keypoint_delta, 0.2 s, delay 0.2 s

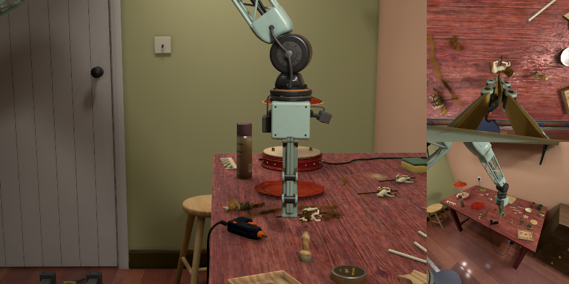R 166 387 1345, 0 100 0, -12 0 -99, 1. Camera 457, 0 17 98, 100 1 0

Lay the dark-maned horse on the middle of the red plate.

R502499527498499495500499504
